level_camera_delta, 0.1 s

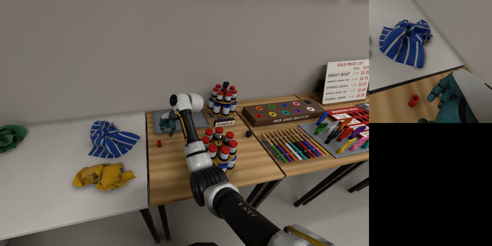R -79 529 528, -13 98 -17, -80 0 60, 18, tips 15 24 125, 16 70 125, 6 44 74, -10 41 66, -22 39 60. Base. Head -16 38. Camera 644, 1 66 75, 100 -1 0

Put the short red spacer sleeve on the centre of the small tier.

R461532507501492500501t500500500i500500500m500500500r500500499l500500500 B500500500 E499500
